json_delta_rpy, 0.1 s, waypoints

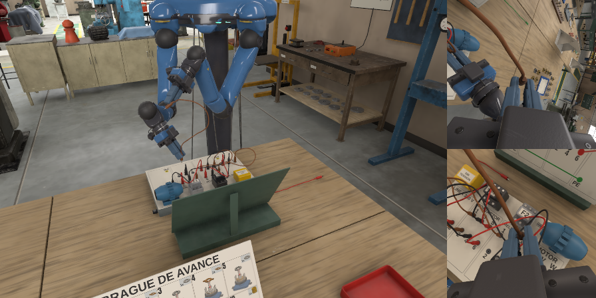R 589 -14 217, 15 59 -80, 98 -20 4, 10. L 583 -34 447, 72 -31 -62, 47 -43 77, 10. Base. Camera 1542 363 846, -84 -17 -51, -19 98 -2

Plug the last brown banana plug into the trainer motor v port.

{"right": {"position": {"x": 0.1, "y": -0.4, "z": 0.1}, "rotation": {"roll": 0.1, "pitch": -0.1, "yaw": 0.5}, "grip": 0.01}, "left": {"position": {"x": -12.5, "y": 18.4, "z": -56.8}, "rotation": {"roll": 13.0, "pitch": 3.4, "yaw": -4.2}, "grip": 0.00}, "base": {"forward": 0.0, "left": -0.2, "turn_left": 0.0}}
